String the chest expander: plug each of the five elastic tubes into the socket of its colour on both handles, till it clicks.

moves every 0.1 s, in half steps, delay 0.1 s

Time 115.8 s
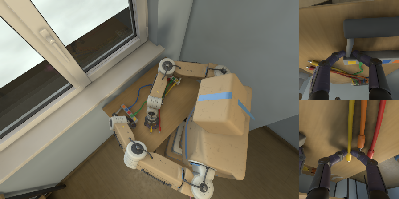C567 R497761306496597476599500486006t500488645i500511646e520673369 L463760315529592526434500575017t500517646i500484647e480674257

Rt500538472i500450454 Lt500483493i500526488
R502494500t500533478i500454463 Lt500479490i500532483
R502478500t500528483i500459471 Lt500484493i500524488
R502460502500502500500t500523487i500466478 Lt500486494i500521490
R496450517500512500500t500520490i500471483 Lt500488495i500517492
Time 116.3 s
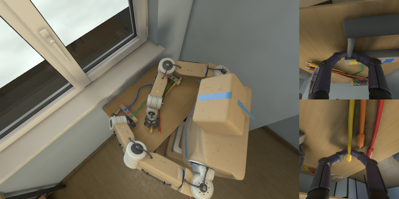C567 R497759306497597476599500486005t500489645i500511646e520672369 L462760315529592526434500575008t500514645i500489645e480674257

R486448536500524500500 Lt500490496i500515494
R473466564500542500500 Lt500491496i500514494
R462484587500560500500 Lt500492497i500513495
R457498598500568500500 Li500511495
R458502591500566500500 Lt500493498i500510496
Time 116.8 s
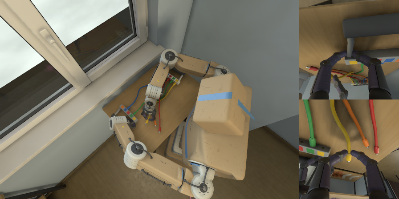C567 R490751321488597478588500452006t500489645i500511646e523667380 L462760315529592526434500575009t500514645i500488646e480674257

R464518573500554500500 Lt500494498i500509496
R475534543502534500500 Li500508497
R482538514502516500500 Lt500495498i500507497
R485530494 Lt500496499i500506498
R493514491 Lt500497499i500505498
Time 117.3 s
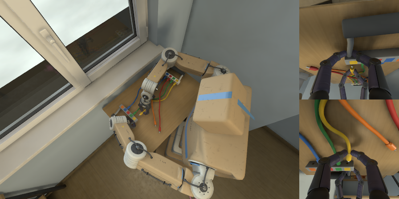C567 R481758334482597484566500425006t500489645i500511646e525673387 L462760315529592526434500575010t500514645i500488646e480674256

R498502496500500502500
Lt500497499i500504499
Lt500498499i500503499
R502498498
R494498497500498500500 L504498498500496500500i500503499
R485498496500494500500 L504498498500492500500
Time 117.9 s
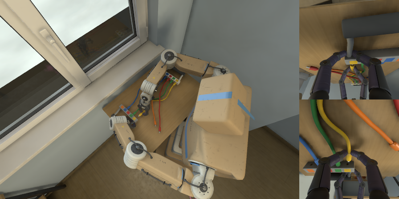C567 R480759333482597484566500425006t500489645i500511646e524674385 L463760315529592526434500575011t500515645i500487646e480674257

R483498492 L504498500500492500500t500497499i500505498
R484496488 L506496501500492500500t500496499
R486496485 L509496505i500506498
R486496485 L513496507t500495498i500507498
R484494484t500522488i500468481 L517496510t500496499i500506498
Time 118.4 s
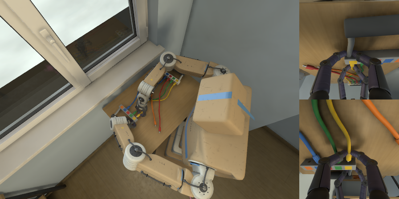C567 R476759331483597484568500427006t500489645i500511646e523674381 L463760315527592527429500570011t500514645i500487646e479674255

R481494478t500526485i500463475 L520496514t500497499
R481492476t500530481i500458469 L522496518i500505498
R483492476t500533477i500454463 L526496519t500498499
Rt500537474i500451457
R488492479t500539470i500448451 Lt500495499i500509497
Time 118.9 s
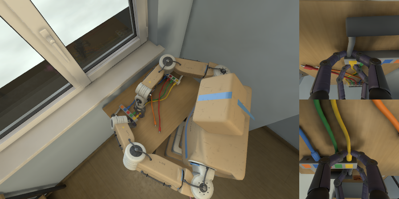C567 R474760330484598485568500427005t500489645i500511645e521674376 L463760316525593527427500569011t500514645i500487646e480673255

Lt500491497i500513495
Lt500487495i500519491
R490494481t500538471i500448452 L522498518t500491497i500515494
R499494490t500530480i500457467 L513498507t500497499i500505498
R508496501t500511494i500481490e504496516 L504498496t500502500i500499500
R511496505t500496501i500502500 L501498494t500504500i500496500
R511494507t500494501i500506501 L502496496t500505500i500495500
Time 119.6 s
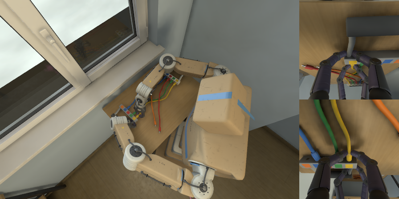C567 R474759330482597484568500427006t500489645i500511645e522674378 L463760316527592527429500570011t500515645i500487646e479673254

R509482505500500500500t500495501i500507501 L502484498
R506468501 L504468498i500495500
R504446500t500499501i500502501 L504442498t500502501i500496501
R502430500t500501500 L504426498
R502438500t500501500i500499500 L504434500
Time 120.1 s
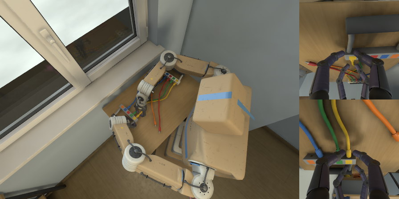C567 R475753331482597483568500427018t500483646i500517646e523670380 L462754315527592528429500570023t500520645i500481646e479670253

R504458500 L504456500t500501500
R502478500 L504476500
hold
L504498498
hold
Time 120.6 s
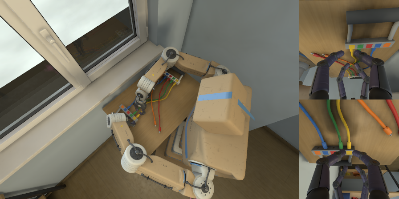C567 R475744331482597483568500427017t500483646i500516647e524664380 L463744315527592528429500570026t500522646i500479647e480663253

R504496500
B503494498
B506486495
B507484494
B504490496
hold
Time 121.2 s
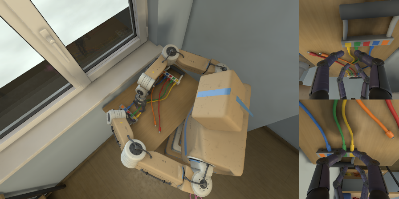C567 R475744337482597484567500426017t500483646i500516647e524664386 L462744321528592527430500571026t500522646i500479647e479664258

hold
hold
hold
hold
hold
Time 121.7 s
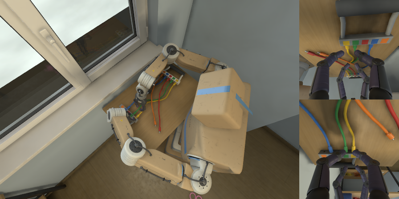C567 R475744338482597484567500426017t500483646i500516647e525664387 L463744322528592527430500571026t500522646i500479647e479663259

hold
R513500494500490500500 L491500507503500506500t500502500i500497500
R525504487500476500500 L476504519505498511500
R544510479500456500500 L454512536511496523500t500502500
R559514471500440500500 L431518550518496532500
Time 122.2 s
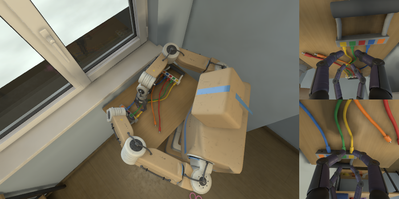C567 R478744337483597482573500432017t500483646i500516647e525664387 L460744324524593529430496571029t500523646i500478647e480664261

R566516464500430500500 L422520555520496536500
R570518462500426500500 L422520555518494536500
R568516464502430500500 L442514541513494527500
R566516464502434500500 L463508528510496519500
R549512472500450500500 L483502512
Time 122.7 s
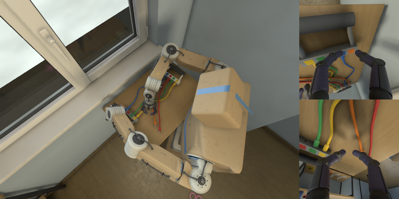C567 R495749328496597477599501487017t500483646i500516647e525665388 L441750338498591542432468566031t500524646i500477647e482672267

R532506482500466498500 L496500502
R517502492500482498500
hold
R502498500 L504496498
hold
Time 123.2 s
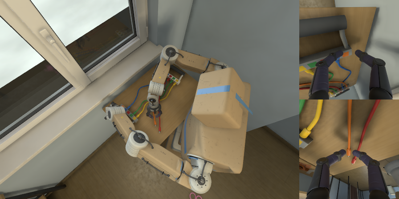C567 R502751323503597477599500515017t500483646i500516647e524666385 L438750340494589544433463565031t500524646i500477647e482673268

hold
hold
R503508490500502500500 L504510498502500502500
R506520479500504500500 L504522498
R505532477 L502530496
R504534481500502502500 L502530498
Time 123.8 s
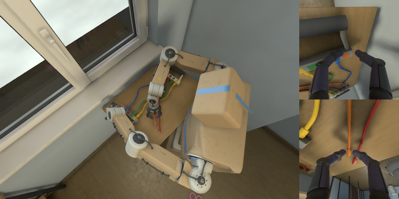C567 R502754321503597477599500513017t500483646i500516647e523668383 L438753340493589545433462564031t500524646i500477647e481675267

R503532490 L504526498
R504524498 L506522497
R504512500 L504512498
hold
hold
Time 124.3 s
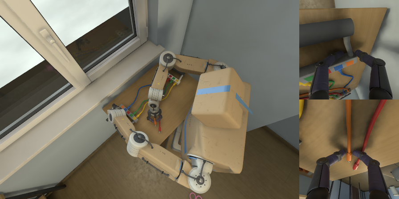C567 R503761319503597477599500512016t500483646i500516646e522673381 L438759340493589545433462564029t500524646i500478646e482680269

Li500498501
Rt500505500i500496500 Lt500495500i500503501
hold
Rt500505500i500496500 Li500503501
Rt500501500i500499500 Lt500495500i500504500
Rt500516492i500476488 Lt500499500i500500501
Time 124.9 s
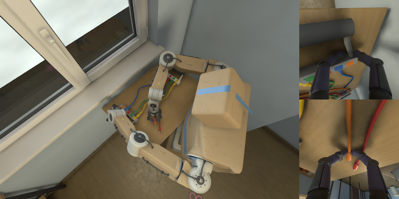C567 R503761319502597477599501512011t500487646i500514647e522673381 L438760340493589545433462564021t500519646i500482646e482680269

Rt500531480i500456468 Lt500489496i500516494
Rt500536474i500451459 Lt500476488i500533481
R502498500t500531480i500457468 Lt500467480i500543468
R502494500t500525485i500463476e498492498 Lt500475486i500534478
R502480500t500520490i500470484 Lt500478489i500530482
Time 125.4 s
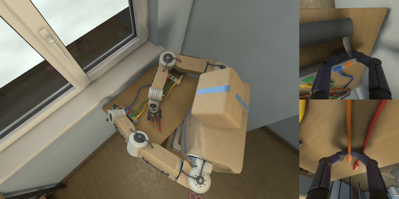C567 R503761319502597477599501512005t500490645i500511645e522673381 L438760340493589545433462564007t500513644i500489644e482680269

R500462502500502500500t500519490i500471484 Li500531482
R489450513500508500500
R475448527498518502500
R449464550498532504500
R428484571499542506500 Lt500479490i500530483
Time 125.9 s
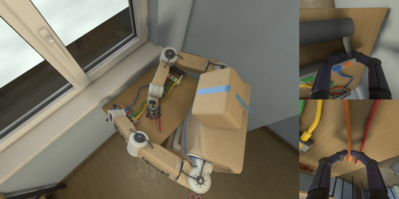C567 R500752322500597476600501506006t500489645i500511646e523666384 L438760340493589545433462564007t500513644i500489644e482680269

R417496582501550508500 Lt500480490i500529484
R415498582501552508500 Lt500481491i500528485
R413498583499552508500t500520490 Lt500482491i500526486
R413498583499552510500t500524487i500466479 Lt500483492i500525487
R417498582501552510500t500528483i500461473 Lt500484493i500524488
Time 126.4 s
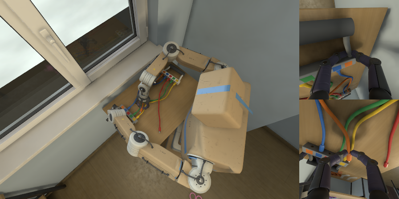C567 R478751342484596479593507463006t500489645i500511646e526667393 L438760340493589545433462564008t500513644i500489644e482680269

R422502575501548508500t500531479i500456467 Li500523488
R438520556501536506500t500531480i500457468 Lt500485493i500522489
R457536531501524506500t500528483i500461473 Li500521490
R474538505500512504500t500524486i500465478 Lt500486494i500520491
R485530490t500520489i500470483 Lt500487494i500519491
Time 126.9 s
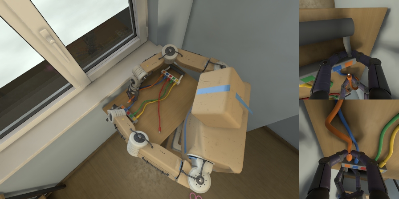C567 R459755359473595486572511432005t500490645i500511645e525673392 L437760340493589545433462564008t500514645i500489645e482680269

R492516487t500517492i500475487 Li500518491
Rt500513494i500481491 Lt500488495i500517492
hold
Rt500514494i500479490
Rt500515493i500478489 Lt500489495i500516493
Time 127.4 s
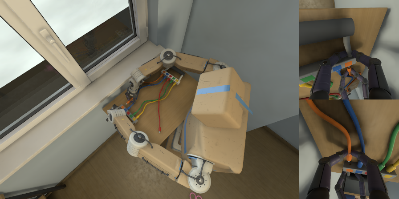C567 R456760358472595487571512430006t500489645i500511646e524676388 L438760340493589545433462564008t500514645i500489645e482680269

R502496498t500516492i500477488
R501496490t500517492i500476488 L506496497500502500500
R500498482t500518491i500475486 L506496497500504500500
R495498478i500474486 L504498498500506500500
R490496479t500519490i500472485 L506498499500506500500i500515493
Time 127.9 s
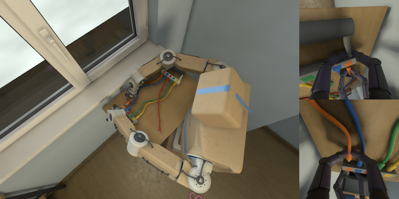C567 R455760356472595487571512430006t500489645i500511646e523676387 L438760340494589545435462566009t500514645i500489645e482680269

R490494481 L510496503
R490494483t500520490i500471484 L515496506
R488494479t500516492i500476488 L519496510
R485492476t500512494i500482491 L522498514
R485492474t500508497i500488495 L526498517
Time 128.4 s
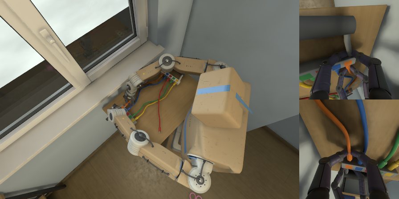C567 R453759353473595488571512430006t500489645i500511646e521677380 L438760340494589545435462566008t500514645i500489645e483680270

R483492476t500504499i500493498 L530496519t500488495i500517492
L526498513t500486494i500518492
R498500496500500502500
hold
Lt500487495i500516493
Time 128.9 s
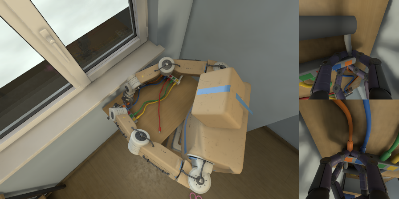C567 R450758349472595488571512431001t500494644i500511646e520677374 L440760342494589545436462567008t500514645i500490644e483680271

R502502500i500495498 Lt500488495i500514494
R506496503i500498499 L510498503t500489496i500512495
R513490509t500499500i500501500 L508498499t500490496i500511495
R520492516t500497500i500503500 Lt500491497i500510496
R527494521t500497500i500504500 Li500509496
R529498521t500496500i500503500 Lt500492497
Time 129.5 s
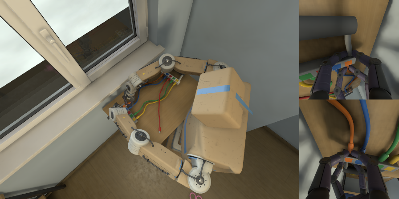C567 R452757352471595488571512431004t500492644i500513646e521675379 L440760343495589545436462567008t500515645i500490645e483680271

R528500519500502500500t500495501e508494533 Li500508497
R521506512500508500500t500495502i500501501 Lt500493497i500507497
R512512503500512500500t500495502 Lt500494498i500506498
R508514497500514500500
R505514495502512500500
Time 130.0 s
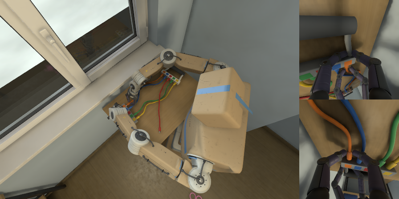C567 R457759355470595489566512426014t500485646i500516646e523675387 L440759343495589545436462567009t500514645i500489645e483680271

R506506497500508500500
R504502498i500501500
R502500500500500500500 Lt500495498i500505498
hold
hold
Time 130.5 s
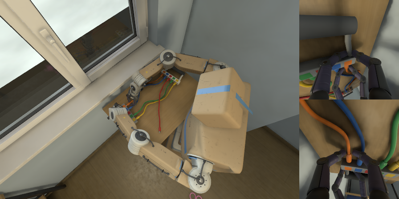C567 R457761355470595491563512423015t500484646i500516646e523676387 L440759342495589545436462567009t500514645i500489645e483680271

Rt500505500i500496500
Lt500494498i500506498
Rt500505500i500496500 Li500507497
Rt500505500i500495500 Lt500493497
Rt500505500i500495500
Rt500505500i500494500
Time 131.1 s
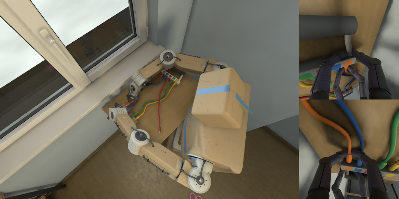C567 R457761354470595491563512423008t500489646i500513647e523676387 L440760342495589545436462567009t500515645i500489645e483680271

Rt500501499i500493499 Lt500492497i500509497
Rt500511495i500485493 Lt500491497i500510496
Rt500528483i500462475 Lt500491496i500511495
Rt500541469i500448453 Li500510496
Rt500544464i500445445 Lt500492497
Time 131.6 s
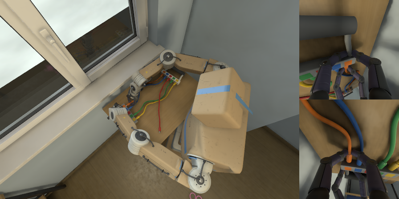C567 R457761355470595491563512423005t500490647i500512647e523676387 L440760342495589545436462567008t500514645i500489645e483680271

R502498496t500543465 L506498499500506500500
R501496494502502500500 L506498499500512500500t500491497i500511496
R497492490502504500500 L510498503500516500500
R494490487500506502500 L513498505500516500500i500510496
R488490483 L519498508500512500500t500492497
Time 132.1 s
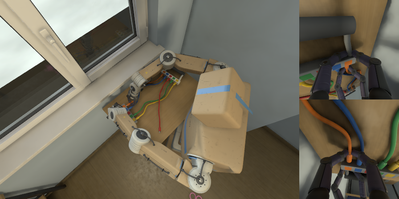C567 R457760354471595492562512422005t500491646i500512647e523676385 L440759343498589545441463571008t500514645i500489645e484681272

R484492482i500444446 L523498511t500493497i500508497
R482492480 L528498515t500494498i500507498
R481490478 L532498516
Lt500494498i500506498
R484490480i500445447 L534498518504504496500
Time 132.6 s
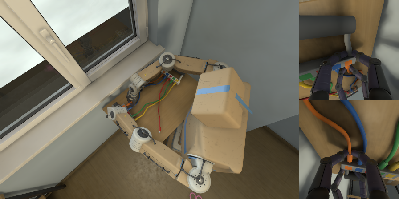C567 R456760353472596494560513421005t500491646i500512646e522676382 L440759343498590544444462574009t500514645i500489645e485681273

R484490480496498504500 L534498518t500495498i500505498
hold
Ri500445448
R486492480497500506500 Lt500493497i500508497
R487492477497506506500 Lt500490496i500511495
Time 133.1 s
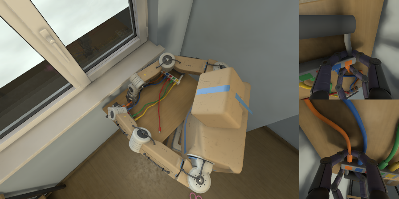C567 R456760353472596494560513421004t500491646i500512646e522676381 L440759342497590544444462574009t500515645i500489645e485681273

R487492475496512504500 L536498518i500513495
R489492473495516505500 Lt500489495i500514494
R487490473495514507500 Lt500488495
R487492475497510506500 Li500515493
L537498520t500488495i500516493
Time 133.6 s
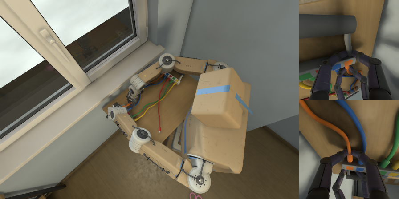C567 R457760352471596497552513415004t500491646i500511646e521676380 L440759342497590544444462574008t500514645i500489645e485680273

Lt500488495i500517493
hold
R486492485
R488492485t500543466 L530498517t500491496i500512495
R497494492t500535475i500453462 L519498508t500496499i500505499
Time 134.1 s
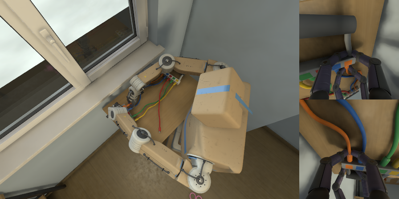C567 R457760351471596498550513414004t500491646i500511646e521677379 L441759342497590544444462574008t500514645i500489645e485680273

R510496499t500515491i500476487 L506498499t500501500i500499500
R512496503t500496499i500500499 L502498498t500503500i500497500
R511494505t500493500i500505501 Lt500505500i500495500
R509482505t500493500i500507501 L504486496i500496500
R508468501500498500500i500507501 L505468493i500496500
